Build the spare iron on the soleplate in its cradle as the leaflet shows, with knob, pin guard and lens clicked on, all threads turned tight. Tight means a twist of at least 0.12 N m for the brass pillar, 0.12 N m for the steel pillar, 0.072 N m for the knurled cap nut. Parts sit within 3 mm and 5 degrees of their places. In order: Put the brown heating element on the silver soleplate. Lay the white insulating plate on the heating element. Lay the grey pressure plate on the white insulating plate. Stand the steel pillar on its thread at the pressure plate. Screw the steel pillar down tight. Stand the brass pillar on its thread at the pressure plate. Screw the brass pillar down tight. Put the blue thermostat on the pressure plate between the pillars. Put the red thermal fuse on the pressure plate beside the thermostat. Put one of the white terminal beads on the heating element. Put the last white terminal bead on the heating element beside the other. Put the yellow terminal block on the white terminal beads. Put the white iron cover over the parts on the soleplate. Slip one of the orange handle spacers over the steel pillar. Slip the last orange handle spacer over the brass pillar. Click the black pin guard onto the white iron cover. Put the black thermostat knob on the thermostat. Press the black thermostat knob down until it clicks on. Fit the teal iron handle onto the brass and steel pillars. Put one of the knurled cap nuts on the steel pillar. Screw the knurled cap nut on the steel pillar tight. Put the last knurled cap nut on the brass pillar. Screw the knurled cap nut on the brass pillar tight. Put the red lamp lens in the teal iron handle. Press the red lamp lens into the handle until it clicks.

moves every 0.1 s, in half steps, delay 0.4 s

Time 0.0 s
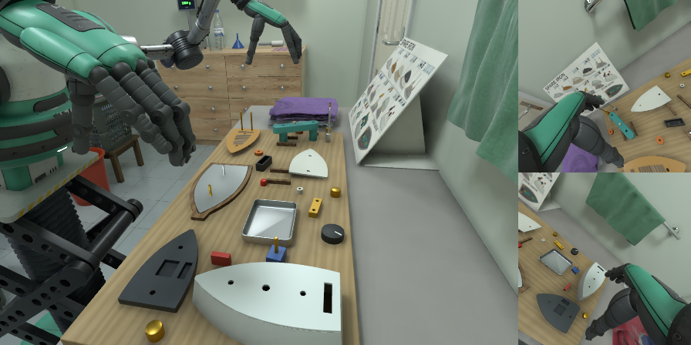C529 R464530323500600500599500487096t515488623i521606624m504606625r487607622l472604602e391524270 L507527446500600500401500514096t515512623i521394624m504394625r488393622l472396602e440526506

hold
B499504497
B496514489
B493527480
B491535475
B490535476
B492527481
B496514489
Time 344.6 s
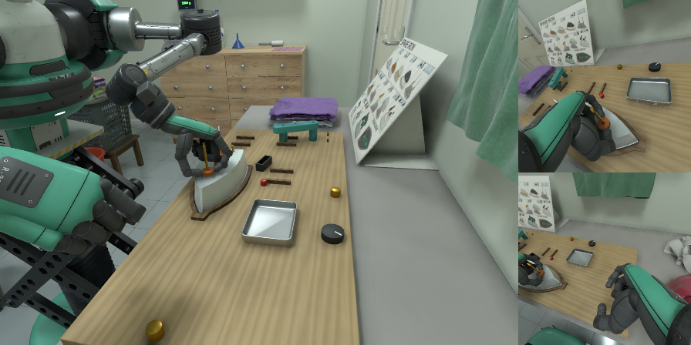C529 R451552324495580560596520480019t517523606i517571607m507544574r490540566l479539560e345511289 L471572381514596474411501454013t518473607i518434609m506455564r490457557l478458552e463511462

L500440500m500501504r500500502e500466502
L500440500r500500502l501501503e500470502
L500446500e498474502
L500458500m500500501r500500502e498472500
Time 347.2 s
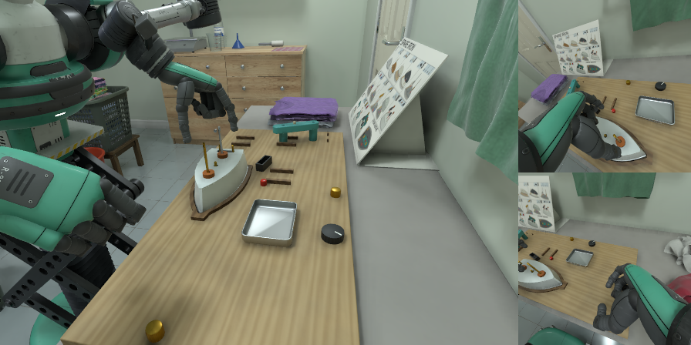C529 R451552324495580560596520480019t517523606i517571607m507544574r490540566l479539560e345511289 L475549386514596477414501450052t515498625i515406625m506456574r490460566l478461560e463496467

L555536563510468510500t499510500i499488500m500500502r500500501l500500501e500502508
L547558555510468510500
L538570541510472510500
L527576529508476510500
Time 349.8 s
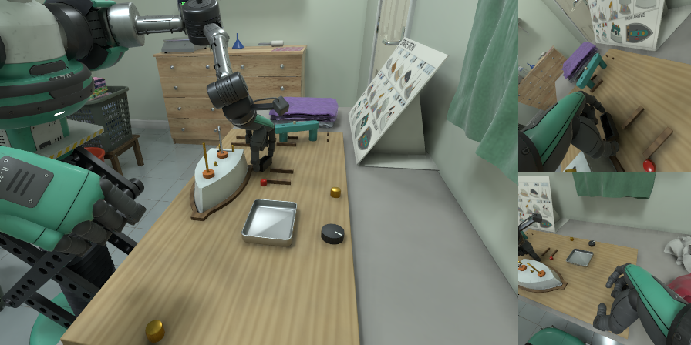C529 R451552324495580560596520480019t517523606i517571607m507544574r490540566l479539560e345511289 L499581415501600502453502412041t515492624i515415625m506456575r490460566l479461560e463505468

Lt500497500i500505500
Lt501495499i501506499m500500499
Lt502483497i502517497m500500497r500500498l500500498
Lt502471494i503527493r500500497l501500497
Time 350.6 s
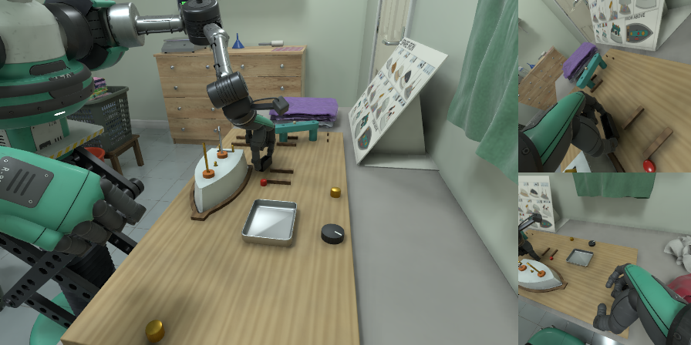C529 R451552324495580560596520480019t517523606i517571607m507544574r490540566l479539560e345511289 L499581415501600502453502412030t515485624i515423625m506456573r490460565l479461559e463505468

L498470500500504500500m500500497r500500497l500500498
L496460501500514500500
L494454499500530500500t504467491m500500497r500499497l500499498e496462528
L485454497500544500500e494458536
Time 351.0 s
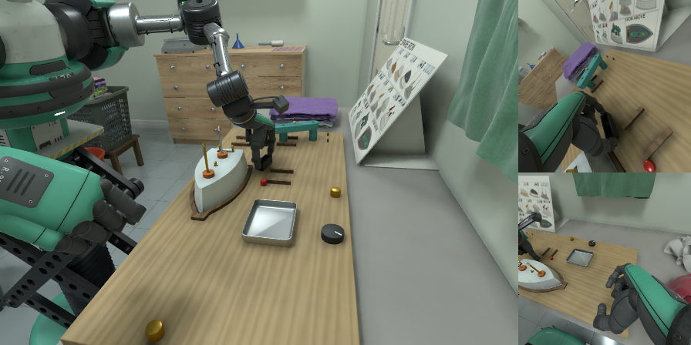C529 R451552324495580560596520480019t517523606i517571607m507544574r490540566l479539560e345511289 L499580414501600502453502412029t515485624i516424625m506456569r490460561l479460555e463505468

L475456497500554500500m500500497l500499498e491462543
L466460495500560500500m500499498r499499498e489468550
L461466492500562500500e487472550
L457472491500562500500e485476551
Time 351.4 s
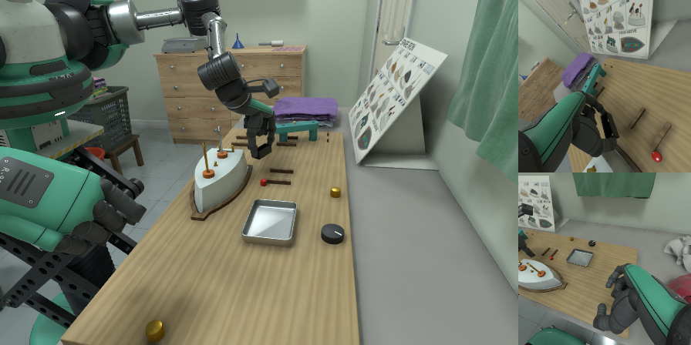C529 R451552324495580560596520480019t517523606i517571607m507544574r490540566l479539560e345511289 L498571414502600502440502420029t514484624i516424625m506456566r490459558l479460553e463500471

L457474491500560500500m500499499r500498499l500499499e483476551
L457474491500560500500
L455474492500558500500
L457482493500554500500
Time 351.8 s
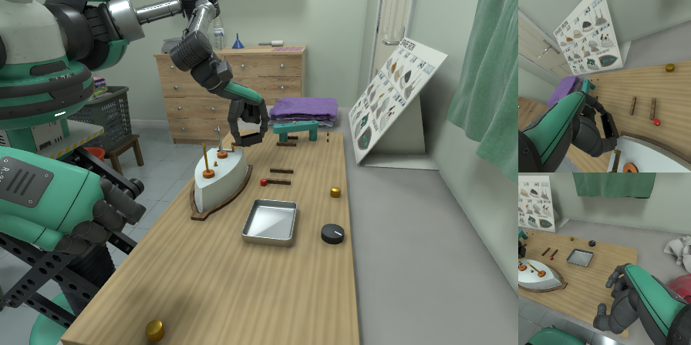C529 R451552324495580560596520480019t517523606i517571607m507544574r490540566l479539560e345511289 L490564413502600501411503454029t515484624i516424625m506455563r490458556l478459551e461493481

L464496494498546500500
L474510495498534502500e488502527
L487520499500522502500
L496520499500512500500
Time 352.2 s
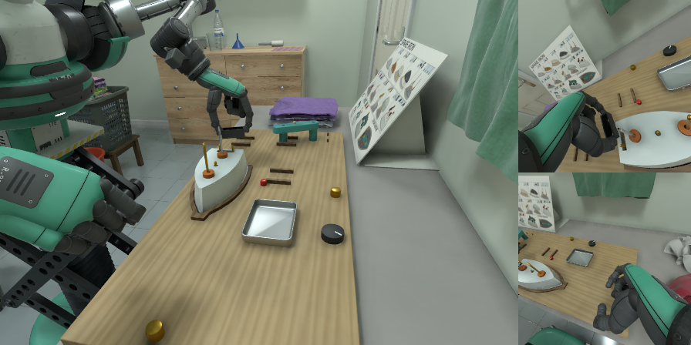C529 R451552324495580560596520480019t517523606i517571607m507544574r490540566l479539560e345511289 L482559411503600500400503492030t515484624i516424625m506455563r490457556l478458551e457489492

hold
hold
hold
L502502502500498500500
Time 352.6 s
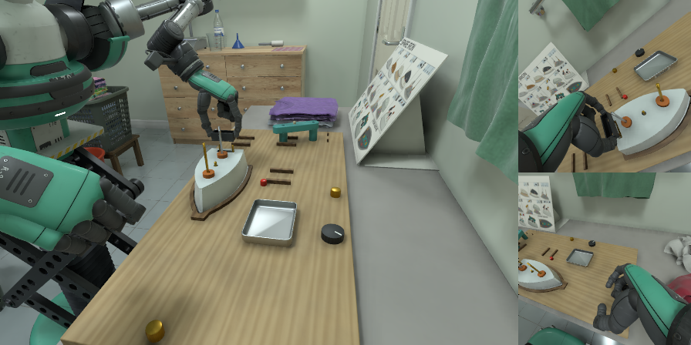C529 R451552324495580560596520480019t517523606i517571607m507544574r490540566l479539560e345511289 L476561410502600500402502520030t515484624i516424625m506455562r490457555l478458551e454489498

L505506503502494500500t505468491
L503506503
L500504500
L500504500
L500506500
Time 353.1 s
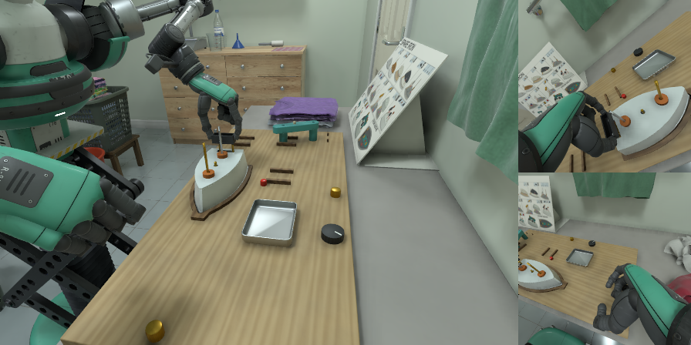C529 R451552324495580560596520480019t517523606i517571607m507544574r490540566l479539560e345511289 L476562410502600500402502520030t515484624i516424625m506455562r490457555l478458551e454490498

L500506500
L500506500
L500508500t501468492
L500506500
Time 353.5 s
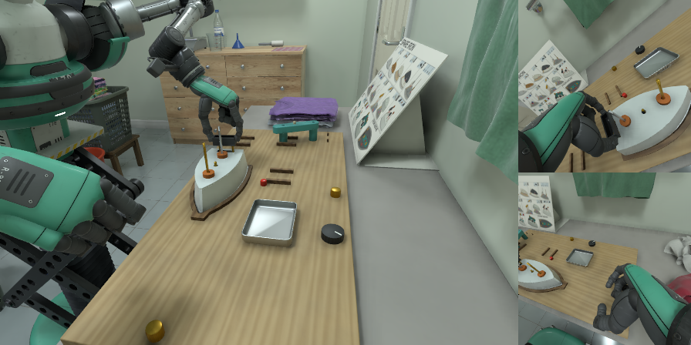C529 R451552324495580560596520480019t517523606i517571607m507544574r490540566l479539560e345511289 L477563411502600500402502518030t517484624i516424625m506455562r490457555l478458551e455491498

hold
hold
hold
hold
